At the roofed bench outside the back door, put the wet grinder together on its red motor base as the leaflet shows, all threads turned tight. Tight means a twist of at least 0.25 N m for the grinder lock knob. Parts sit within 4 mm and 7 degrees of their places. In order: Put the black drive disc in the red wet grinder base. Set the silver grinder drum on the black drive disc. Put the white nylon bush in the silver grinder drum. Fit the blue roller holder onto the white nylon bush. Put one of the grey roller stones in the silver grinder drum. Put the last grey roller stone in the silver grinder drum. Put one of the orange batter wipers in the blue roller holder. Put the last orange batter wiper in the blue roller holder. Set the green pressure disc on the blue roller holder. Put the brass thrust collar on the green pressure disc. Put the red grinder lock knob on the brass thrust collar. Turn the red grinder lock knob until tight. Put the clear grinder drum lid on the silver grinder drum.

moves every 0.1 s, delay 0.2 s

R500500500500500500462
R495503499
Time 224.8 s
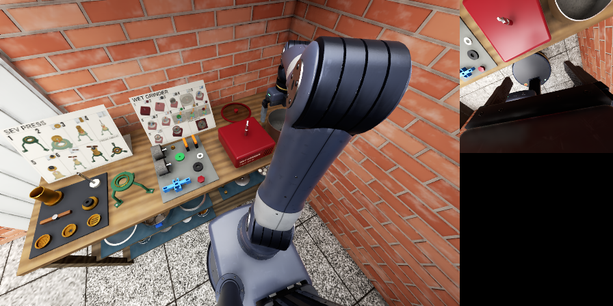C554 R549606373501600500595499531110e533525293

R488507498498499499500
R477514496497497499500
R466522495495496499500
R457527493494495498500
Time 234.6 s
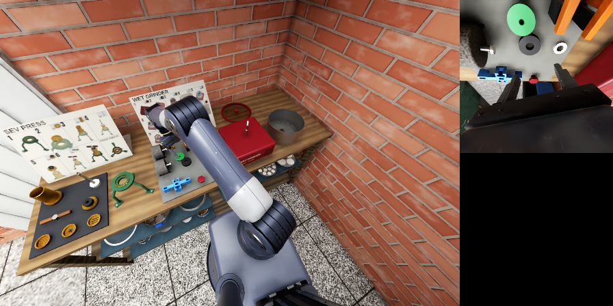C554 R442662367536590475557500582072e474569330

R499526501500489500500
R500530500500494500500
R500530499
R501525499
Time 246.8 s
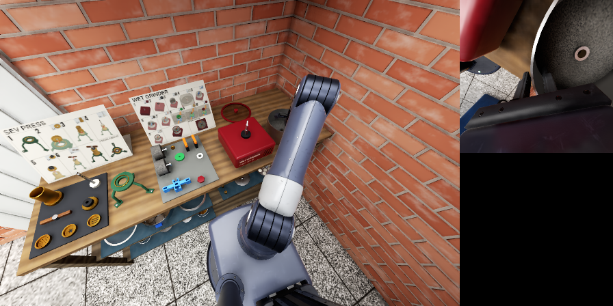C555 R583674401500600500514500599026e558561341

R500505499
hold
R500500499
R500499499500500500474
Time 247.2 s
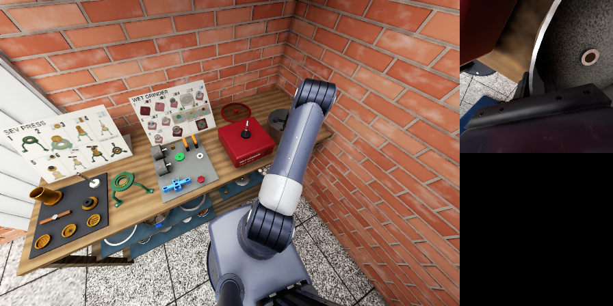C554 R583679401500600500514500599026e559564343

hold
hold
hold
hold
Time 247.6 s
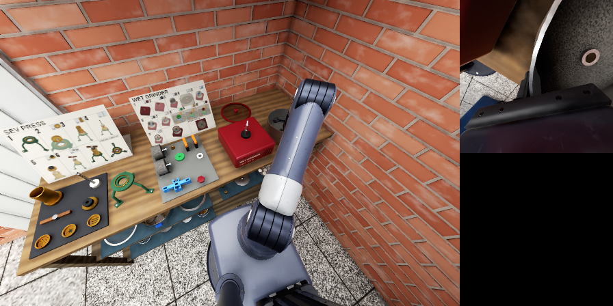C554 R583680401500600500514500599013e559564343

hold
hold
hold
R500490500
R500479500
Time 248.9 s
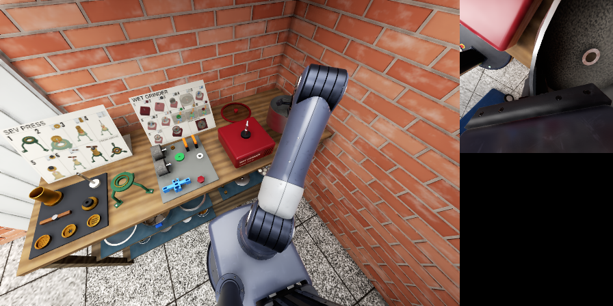C555 R579649398499600495514505599003e554551333

R473454489
R469458487
R465461485
R463465484
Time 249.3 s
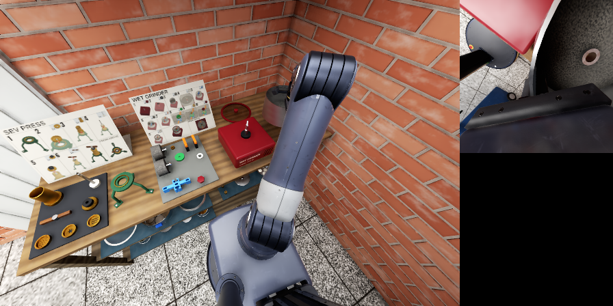C555 R569631393499600495513505599003e546540323

R462468483
R460471483
R459472483
R459474482
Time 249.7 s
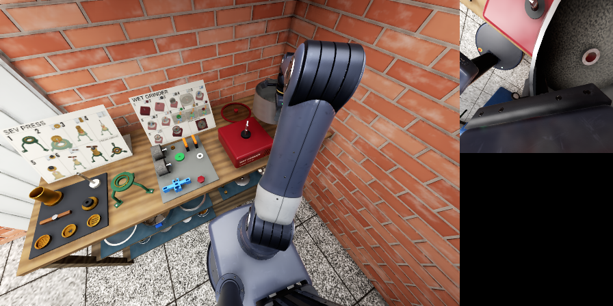C555 R555620386500600495513505599003e538532312

R459481481
R457489480506499500500
R460500483
R467509486
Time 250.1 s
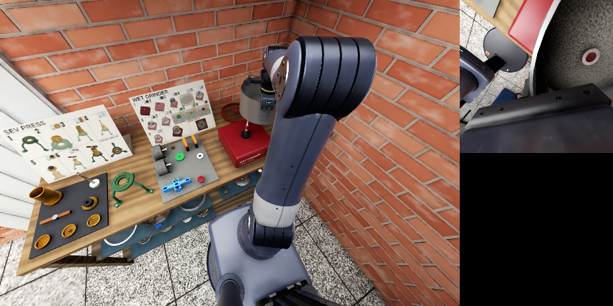C555 R535612376500600495513505599003e531527301

R478510490
R488506495
R494502499
R497498499
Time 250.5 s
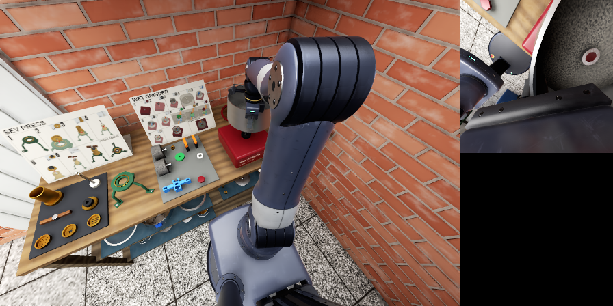C555 R522618370499600494512506599003e528526297

hold
hold
R501494502
R501494502509500498500
R501494501510500498500
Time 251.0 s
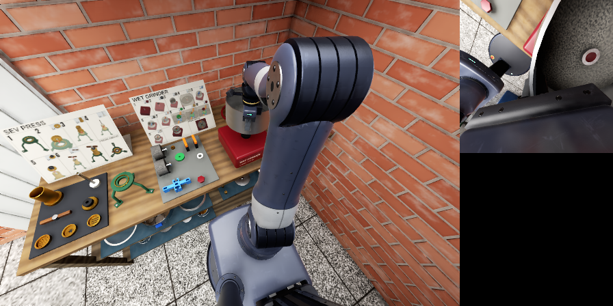C555 R521620370499600494512506599003e528526297

hold
hold
R501493502508500499500
R501493501509500499500
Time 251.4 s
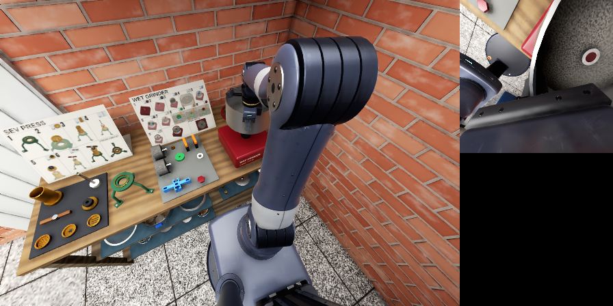C555 R521620370500600497512503599003e527526295

R501498502509500499500
R501506503510500499500
R501513504510501500500
R500515503
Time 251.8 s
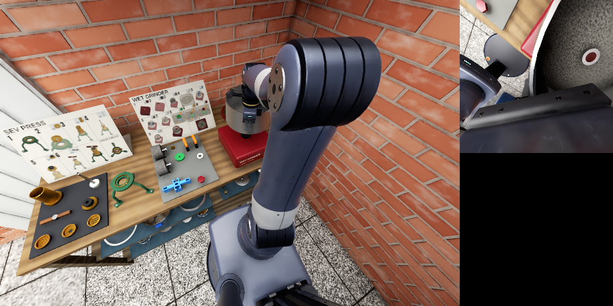C555 R521620370500600499512501599003e528525294

R501516502507500499500
R501516501
R501516501
R501515501
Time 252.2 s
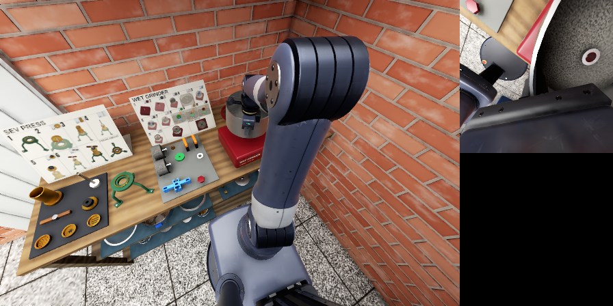C555 R521630371499600502513498599003e527526298

R501518503
R501518503
R501514503
R501513505
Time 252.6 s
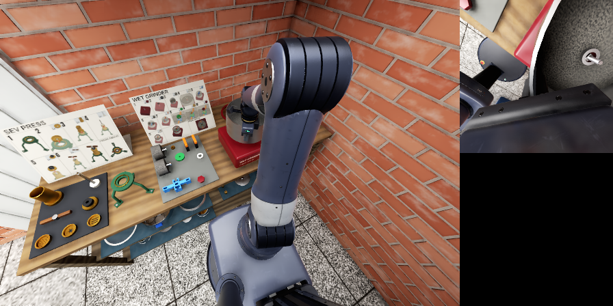C555 R521640371499600502513499599004e527528304

R501508505
R501502504
R501497504
hold
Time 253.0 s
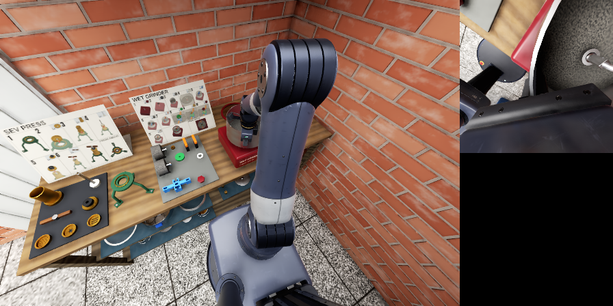C554 R521647371499600501513500599004e526531310

hold
R501494505
hold
hold
R500494500506500499500
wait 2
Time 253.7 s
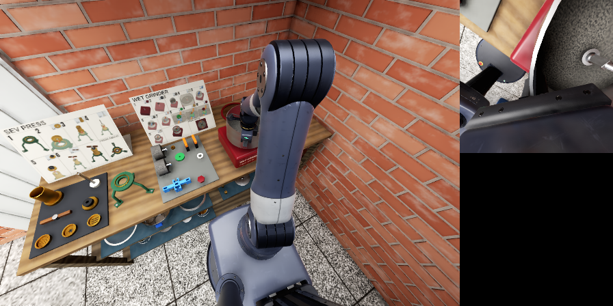C554 R521649371500600501513499599004e526531311

R501494500
R500494499
hold
hold
R501494500
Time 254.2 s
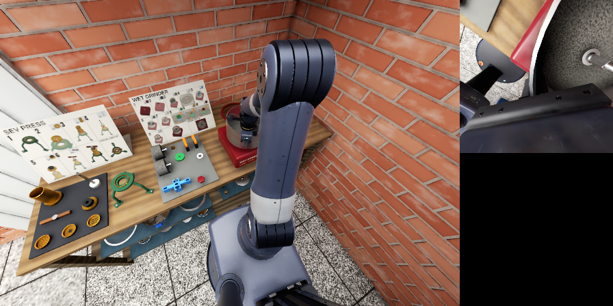C555 R520649370500600501513499599003e526531310

R501499500500500500516
hold
hold
hold
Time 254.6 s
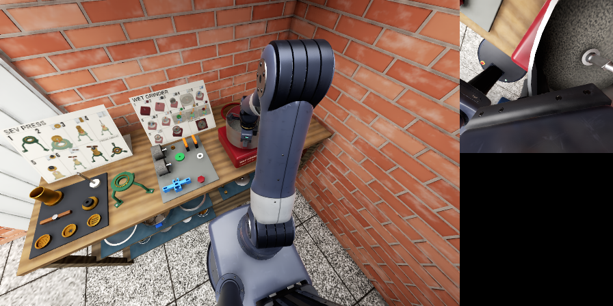C554 R520649371499600499513501599007e526531311

hold
hold
hold
hold
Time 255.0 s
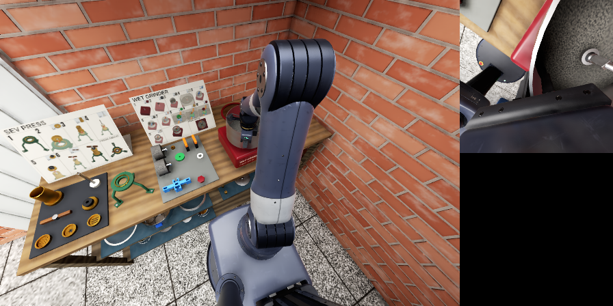C554 R521649371500600501513499599019e526531310

R501500500502500500500
hold
R501500500501500500500
hold
hold
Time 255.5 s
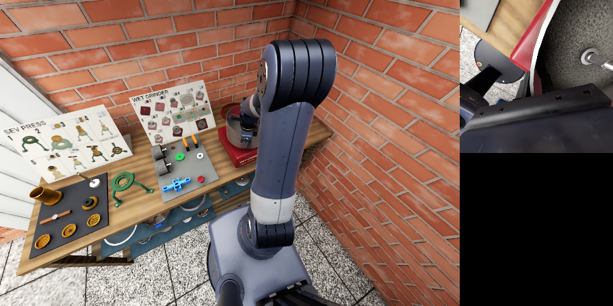C554 R521649371500600503513497599019e526531310

R501498499
R501490502
R501480504
R501470503
R501464501
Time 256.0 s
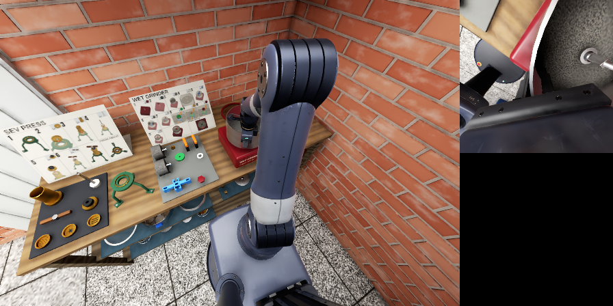C554 R521648371500600503513497599019e526530309

R500461500
R497460500
R488461501
R478462502
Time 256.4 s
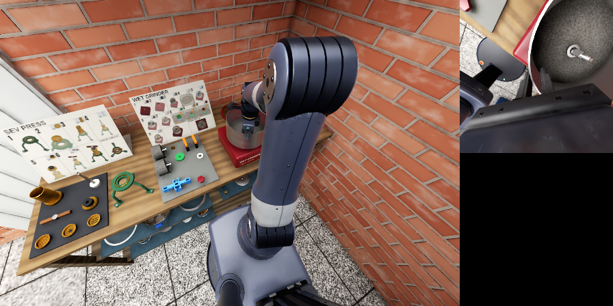C554 R521633372500600503513497599019e527527301

R468468503
R463477504
R465497504499501500500
R468516504499501500535
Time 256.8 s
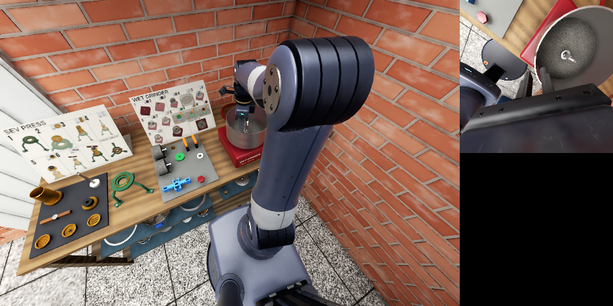C554 R512617373500600504513496599019e526525295

R467533505499501501500
R465544504
R463549504500501500500
R462551504500501500500
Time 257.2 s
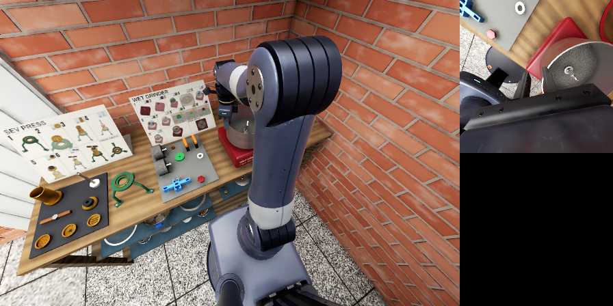C554 R497622375500600502514498599031e520528301

R461551504
R461550504500501501500
R462549504
R464547504500501501500
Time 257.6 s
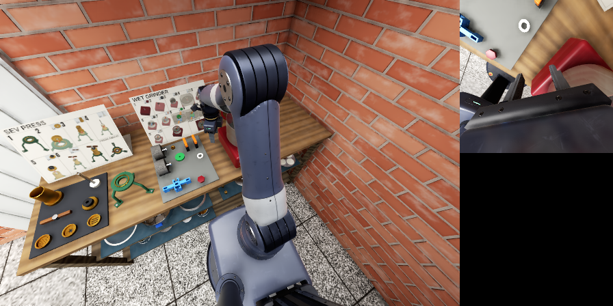C554 R480644377501600501516498599054e510535315

R469540504
R475532503
R483522502500500501500
R489514501
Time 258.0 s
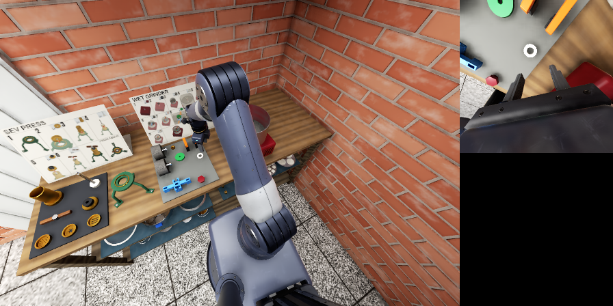C554 R466662378500600501517499599054e497547326

R495507501
R498503500500500500500
R499501499
R500500499
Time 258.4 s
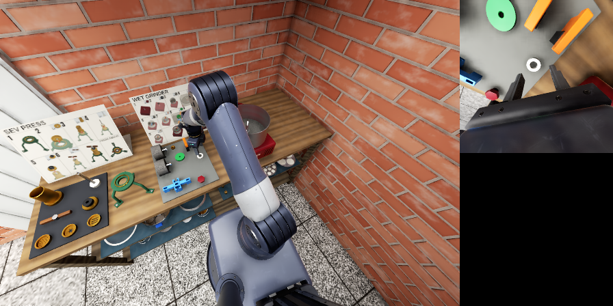C554 R459671379500600501517499599054e492553330

hold
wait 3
R502498500
hold
hold
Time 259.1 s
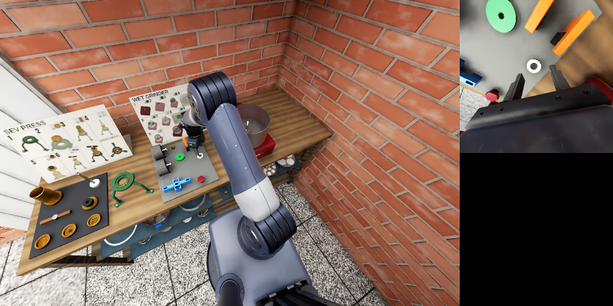C554 R458672379500600500517500599054e492554330

hold
R501507497
R501516494499501500500
R501522495
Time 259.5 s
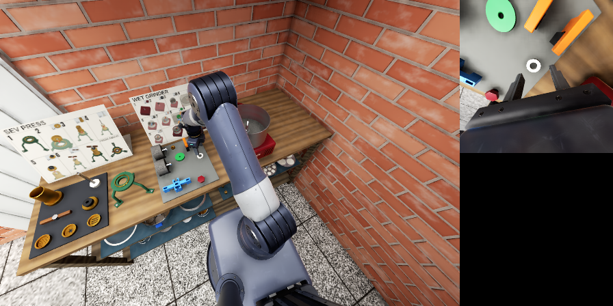C554 R458672380500600501517499599054e492553330

R501523498
R501519499
R501513499
R500507500
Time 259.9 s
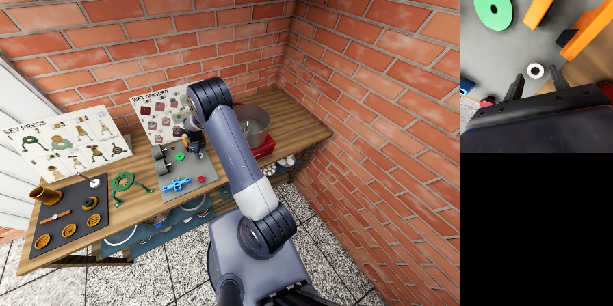C554 R459681378500600499518501598054e490558333

R501503500
R501501499
hold
hold
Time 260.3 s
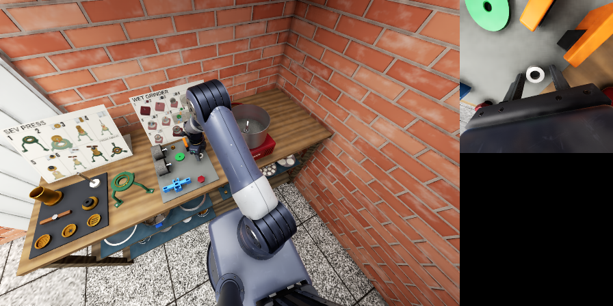C554 R458684378500600499518500598054e489561334

R501499500500500500460
R501499500500500500460
R501499499501500500460
R501499499501500501460
R501499499500500501465
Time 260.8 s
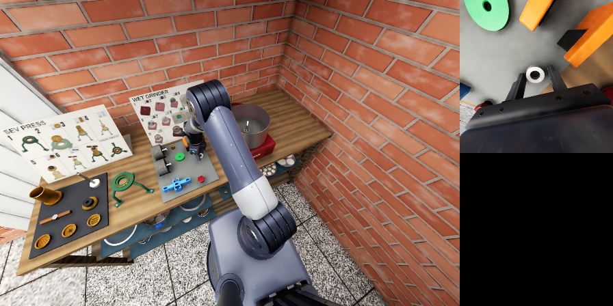C554 R458685378500600499518501598048e489561335

hold
hold
hold
R501489500
R501477500
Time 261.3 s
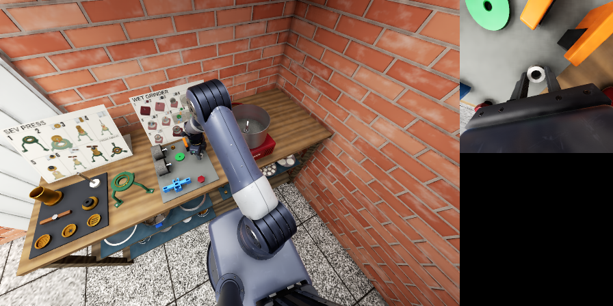C554 R459685378500600500518500598034e489560334

R503462500
R506451501
R511443502500499500500
R517441504
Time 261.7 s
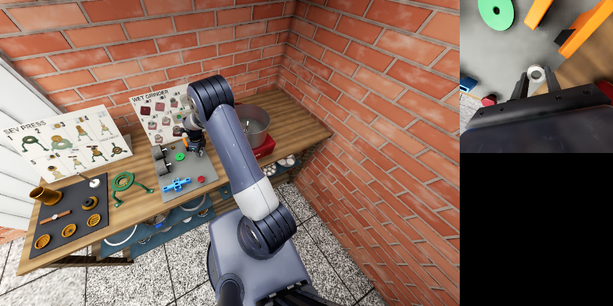C554 R459676378499600500518500598034e491555331

R524443506
R529446508499499500500
R536449510
R541453512500499499500
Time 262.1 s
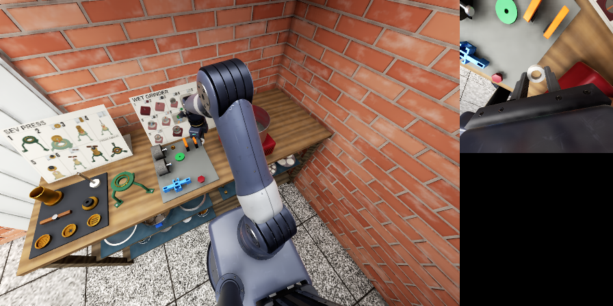C554 R464654380499600500517500599034e501542322

R546458513
R549463514500499500500
R553468515
R555475516500499500500
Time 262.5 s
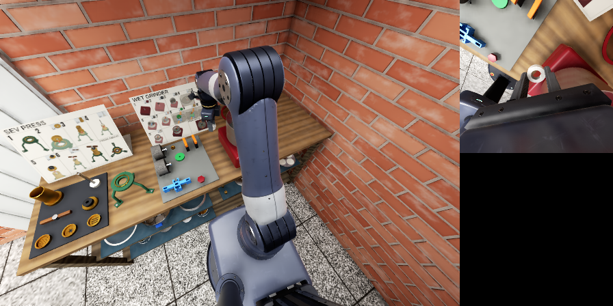C554 R482630385500600500516500599034e512535315

R556488516
R557501516
R549514513500499499500
R536521510
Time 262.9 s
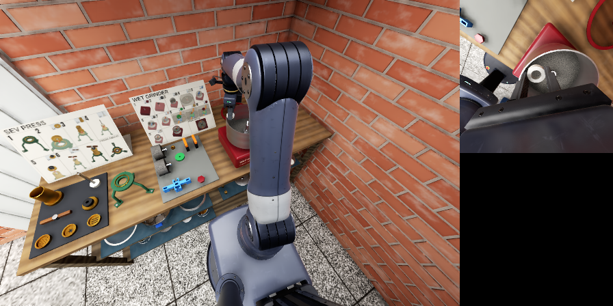C554 R506620392499600500514500599034e522533315

R524520506
R514513503
R507507501
R503504500
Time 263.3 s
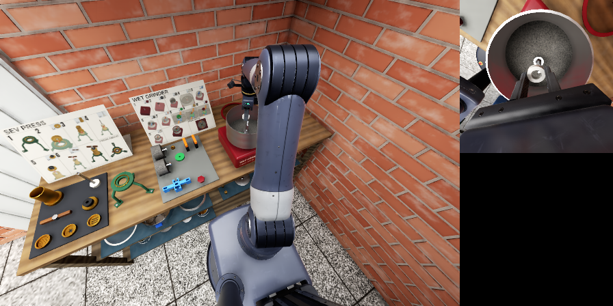C555 R522627397499600499513501599034e527536320

R501502500
hold
hold
hold
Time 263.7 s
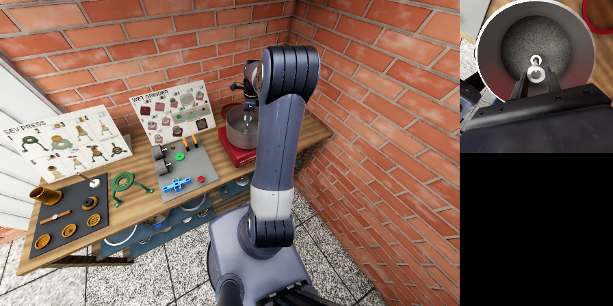C554 R524630398500600500513501599034e528537321

hold
hold
R500500498
hold
R500499499
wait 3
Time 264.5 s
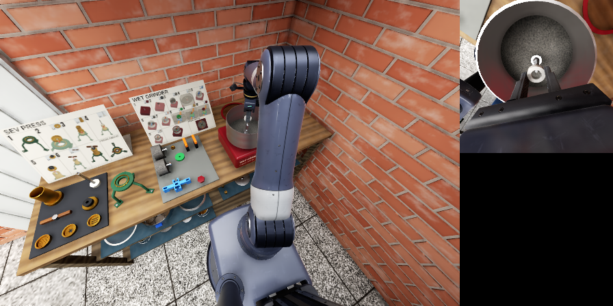C554 R524630397500600500513500599034e528537321

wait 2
R501508499
R501518499
R501523499
R500525499
R500526499
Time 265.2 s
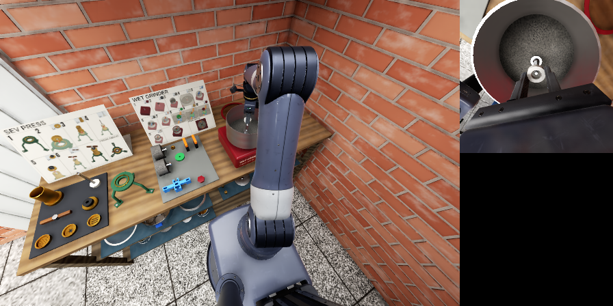C554 R524632397500600499513501599034e528538323

R500524499
R500520499
R500515499
R501509499
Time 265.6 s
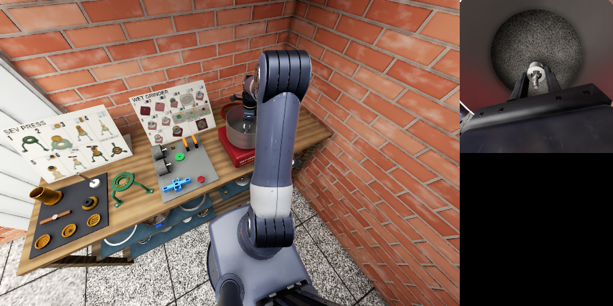C554 R524644397500600499513501599034e527541327

R500506499
hold
R500501499
hold
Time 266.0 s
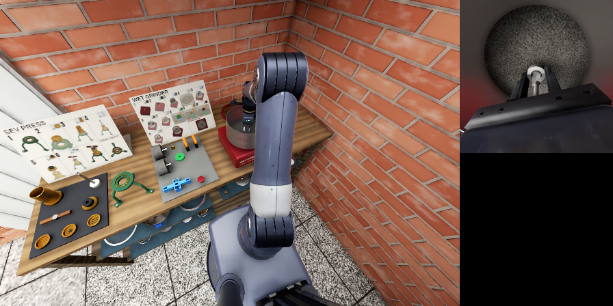C554 R524650397500600499513501599034e527542329

hold
R500500499
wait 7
R500499499500500500512
hold
hold
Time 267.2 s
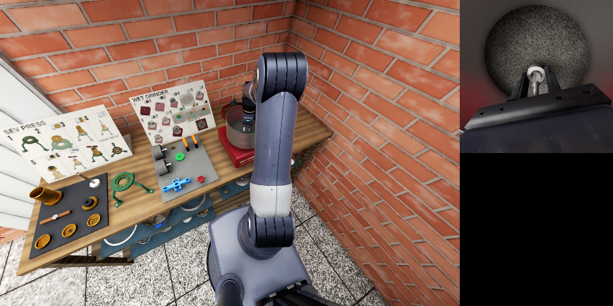C554 R524650397500600500513500599035e527542329

hold
R501497500
R501489500
R500478499500499500500
R497462497500497500500
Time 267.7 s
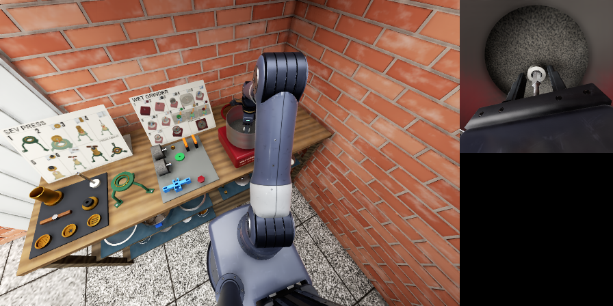C554 R524650397500600500513500599046e527542329

R492451494500495500500
R482449486500494500500
R470456477500493500532
R458471468500492500500
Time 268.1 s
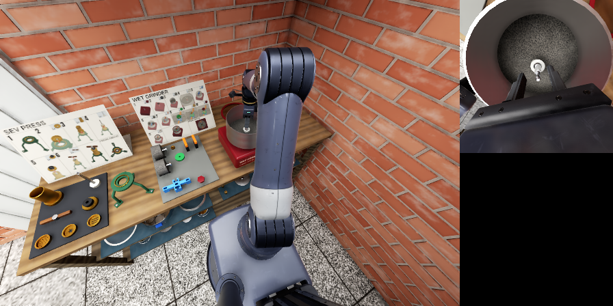C554 R523635396500600500509500600046e527537322

R451486462500492500500
R447496460500492500500
R447503460499492500500
R447510460499492501500
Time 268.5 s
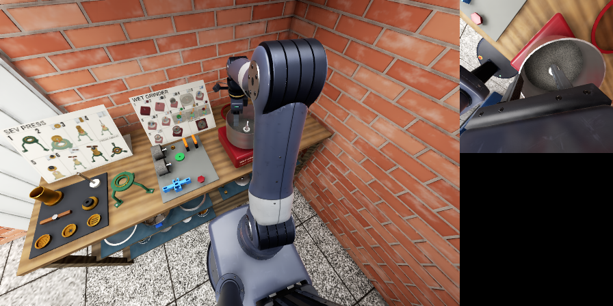C554 R506621384500600500498500600065e522530308

R447516460500492501500
R450522462500492501500
R450527462499492501500
R453532464499492500500
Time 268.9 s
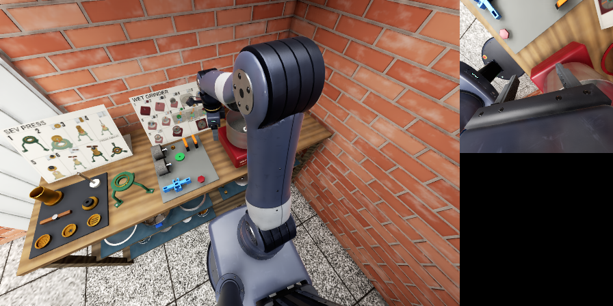C554 R486624369501600500487500599078e516528300

R454537465500492500500
R456540467500492501500
R458543469500493501500
R460546470500493501500
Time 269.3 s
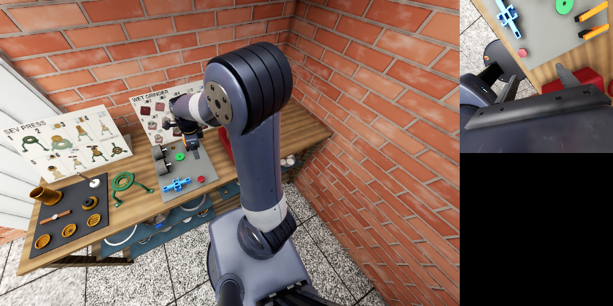C554 R462638351501600500474500597078e506530300

R463546472499493501500
R470541477499494501500
R477534482500495501500
R485524488500497501500
